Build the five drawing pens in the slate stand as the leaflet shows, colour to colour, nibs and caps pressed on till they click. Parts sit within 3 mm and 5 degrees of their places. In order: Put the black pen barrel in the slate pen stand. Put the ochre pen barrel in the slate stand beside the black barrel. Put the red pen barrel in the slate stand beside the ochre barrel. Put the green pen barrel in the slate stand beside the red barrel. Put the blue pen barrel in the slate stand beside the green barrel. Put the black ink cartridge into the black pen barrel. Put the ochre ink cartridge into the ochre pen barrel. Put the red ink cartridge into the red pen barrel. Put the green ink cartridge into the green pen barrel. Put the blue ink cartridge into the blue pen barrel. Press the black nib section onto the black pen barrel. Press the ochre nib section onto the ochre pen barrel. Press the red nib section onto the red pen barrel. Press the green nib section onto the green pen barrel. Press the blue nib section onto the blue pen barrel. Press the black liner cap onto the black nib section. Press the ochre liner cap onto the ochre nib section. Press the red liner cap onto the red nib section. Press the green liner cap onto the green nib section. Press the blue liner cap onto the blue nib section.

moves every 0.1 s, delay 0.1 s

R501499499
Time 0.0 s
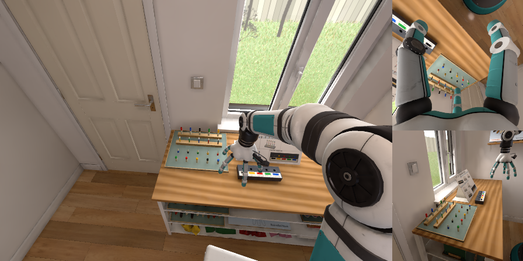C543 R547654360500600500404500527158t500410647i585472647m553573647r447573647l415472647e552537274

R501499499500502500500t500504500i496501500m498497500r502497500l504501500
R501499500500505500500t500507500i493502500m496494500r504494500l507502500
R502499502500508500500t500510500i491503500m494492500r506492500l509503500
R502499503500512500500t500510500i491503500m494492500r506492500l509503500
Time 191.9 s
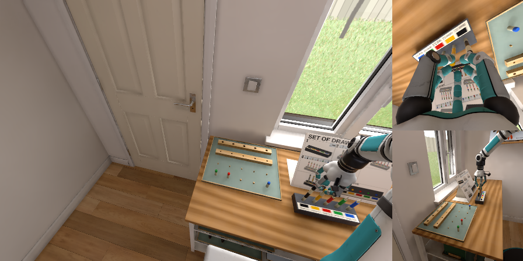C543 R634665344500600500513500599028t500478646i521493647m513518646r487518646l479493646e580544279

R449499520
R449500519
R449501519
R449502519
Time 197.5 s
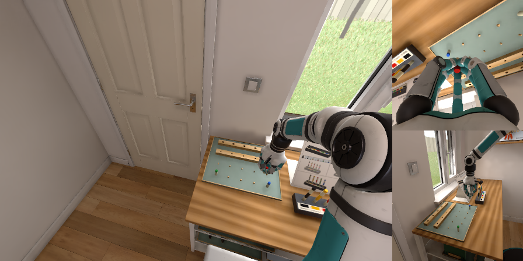C543 R587665363500600501513500599009t500488647i511497647m507510647r492511647l487496647e565542283

R551492479
R551493480
R551495480
R551496480
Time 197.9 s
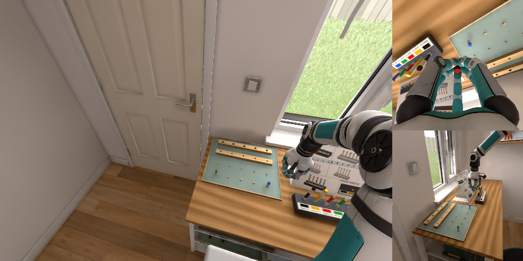C543 R609662354500600500513500599009t500488647i511497647m507510647r492511647l487496647e572542279

R550497479
R550497479
R551498480
R550499481
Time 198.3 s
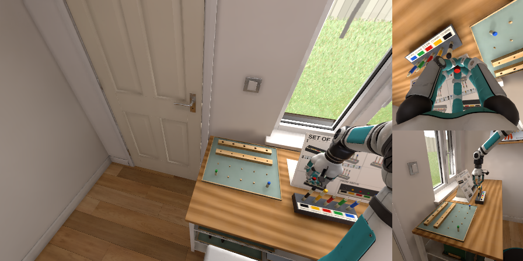C543 R628661347499600500513500599009t500488647i511497647m507510647r492511647l487496647e578543278

R544499482
R536499485
R525499489
R516499492
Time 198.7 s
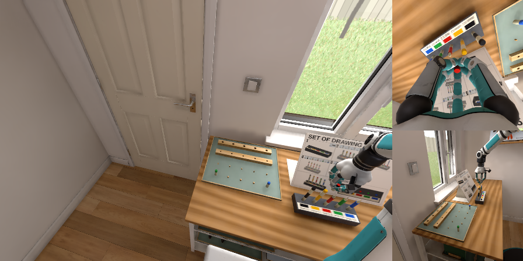C543 R649661339500600500513500599009t500488647i511497647m507510647r492511647l487496647e587546278

R508499496
hold
hold
R499499499
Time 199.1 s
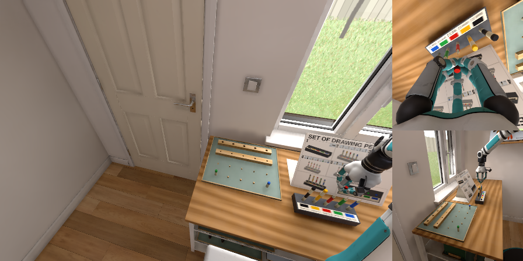C543 R653661338500600500513500599009t500488647i511497647m507510647r492511647l487496647e588547278

hold
hold
R499499499
R498500499
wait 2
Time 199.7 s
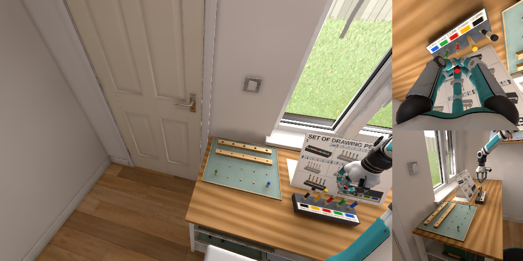C543 R652661338500600500513500599009t500488647i511497647m507510647r492511647l487496647e588547278

hold
R500507499t500509495i486504492m493490494r506490494l515505491
R499516499t500512493i483505489m491487491r508487491l518506488
R499520499
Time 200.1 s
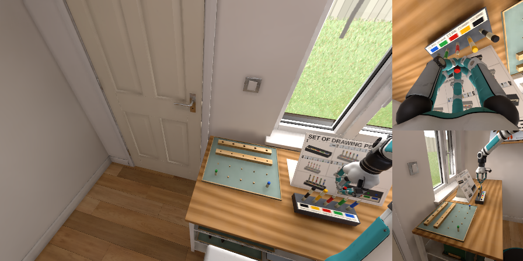C543 R652664338500600500513500599009t500488647i511497647m507510647r492511647l488496647e589547278

R500519500
R500516500
R499512499
R499509499
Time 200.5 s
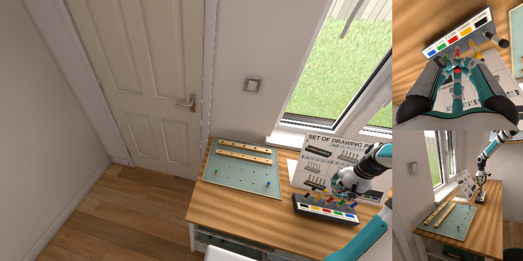C543 R652672338500600500513500599009t500489647i511497647m507510647r492511646l488496647e592550281

R500508499
R500506499
R499506499
hold
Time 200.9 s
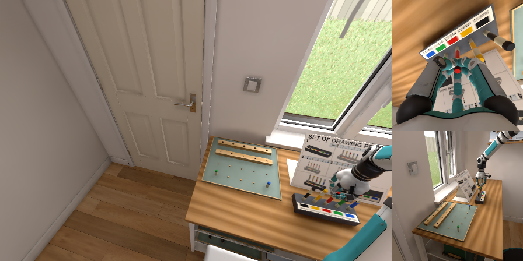C543 R653674339500600500513500599009t500489646i510497647m507510647r492511646l488496647e593551282

hold
hold
R499504499t500506497i491502495m495493496r504493496l509503495
R499503499t500499500i499500500m500499500r500499500l501500500
R499502499i501500500m500501500r500501500l499500500
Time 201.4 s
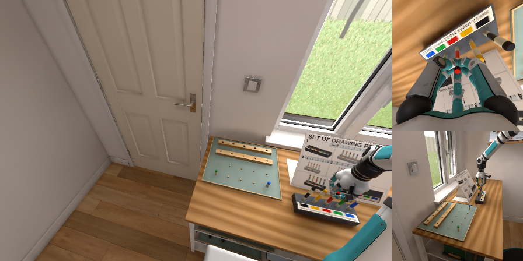C543 R653674339500600500513500599009t500488647i511497647m507510647r492511647l487496647e593551282

R499501498m501501500
R499500498t500500499i501500499r500501499l500500499
R499497499t500499500m501501500r499501500l499500500
R499491499t500495500i505498500m503504500r497504500l496498500
R498483499t500491500i510496500m506507499r495506500l492497500
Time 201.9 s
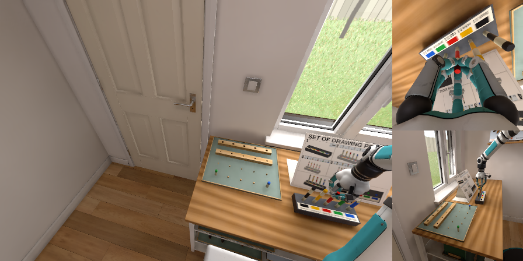C543 R652674338500600500513500599013t500486646i513497647m508512647r491513647l486495647e592551282

R491477502i508497500m504506500l494498500
R481476506t500496500i505498500r498502500
R467483511m501501500
R456493516
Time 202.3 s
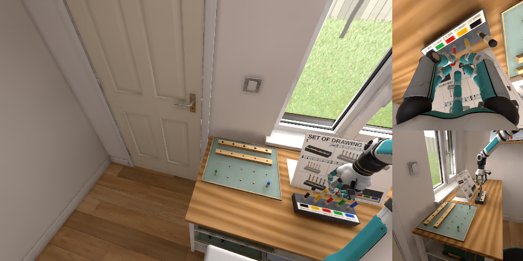C543 R648666340500600500513500599028t500478646i521494647m513518647r487518646l479493647e587547279

R451498518
R451499517
R451500516
R451500517
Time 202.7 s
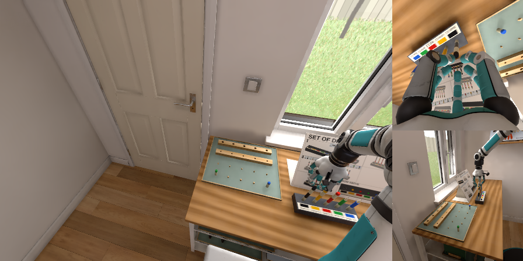C543 R625664348501600500513500599028t500478647i521494647m513518647r487518646l479493647e576543279

R452500517
R452501517
R452502517
R452502517
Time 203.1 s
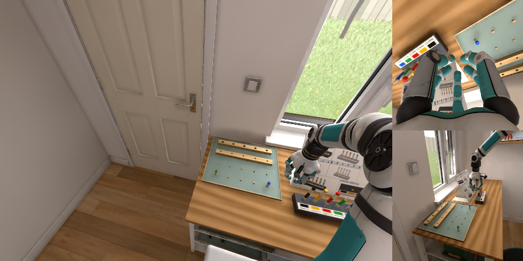C543 R603665356501600500513500599028t500478647i521494647m513518647r487518646l479493647e569542281

R452503517
R452504516
R452504516
R452505517
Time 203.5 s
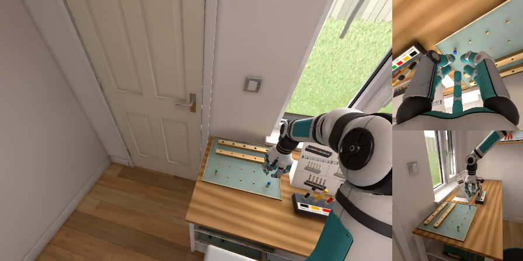C543 R582666363501600500513500599028t500478647i521494647m513518647r487518646l479493647e562542285

R453506517
R453507517
R453509516
R453510516
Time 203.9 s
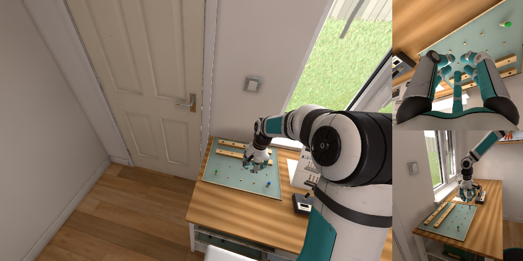C543 R560670371501600500513500599028t500478647i521494647m513518647r487518646l479493647e555545291

R454513516
R456516516
R458521515
R461525514
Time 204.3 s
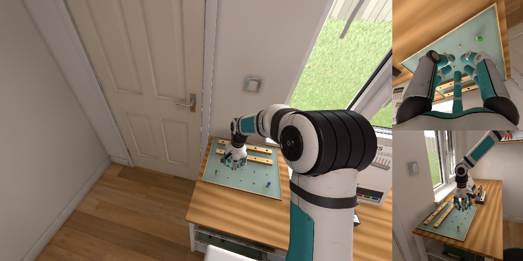C543 R542675377501600500513500599028t500478647i521494647m513518647r487518646l479493647e549550297

R469528510
R478528507
R489524503
R496517501
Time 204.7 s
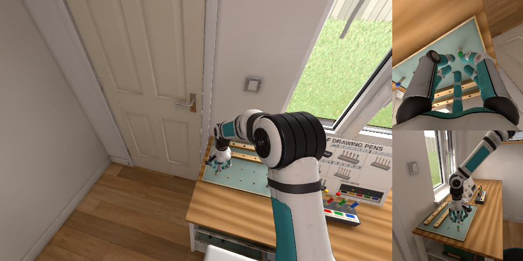C543 R528689382501600500513500599028t500478647i521494647m513518647r487518646l479493647e542560307

R499508499
hold
hold
hold
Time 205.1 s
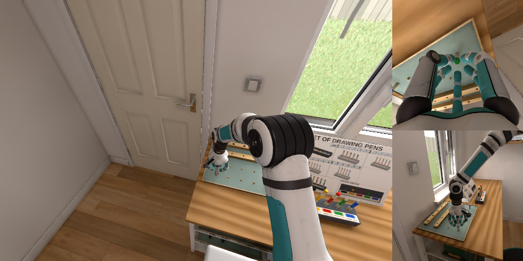C543 R527693383500600500513500599028t500478647i521494647m513518647r487518646l479493647e541561308

hold
hold
R502499499
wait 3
R501508499t500503500i496501500m498497500r502498500l504501500
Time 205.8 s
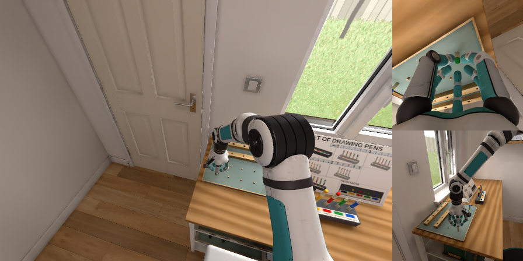C543 R527693383500600500513500599028t500478647i521494647m513518647r487518646l479493647e542561308

R501516499t500505500i495501500m497496500r503496500l505502500
R501517499t500505500i495501500m497496500l506502500
R501513498t500505500i494502500m497496500r503496500l506502500
R501506498t500505500i495502500m497496500r503496500l506502500
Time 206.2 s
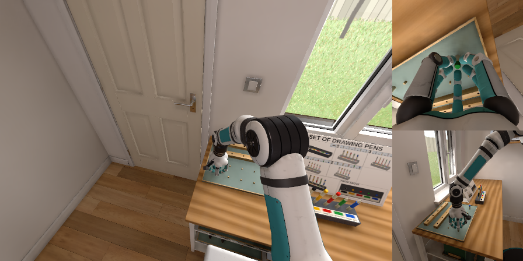C543 R527698383500600500513500599020t500482647i517494647m511515647r489515647l483495647e541564311

Rt500505500i494502500m497496500r503496500l506502500
Rt500505500i494502499m497495500r503496500l506502499
Rt500501500i498500499m499499499r503495500l502501499
Rt500503498i494502496m496495496r503496497l507502496
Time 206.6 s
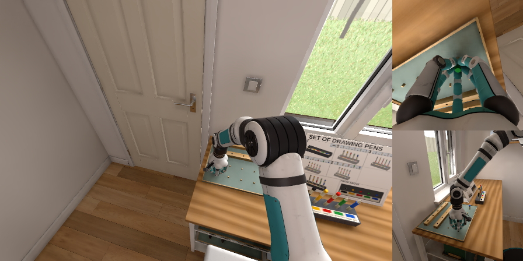C543 R527700382500600500513500599011t500487648i513496648m508511648r492512648l488496648e541565312

Rt500506495i489503493m494491493r505492493l511504493
Rt500509494i485505491m492489492r507490491l515505491
Ri486504492r507490493
R501497499t500508496i487504493m493491494r507492494l513504492
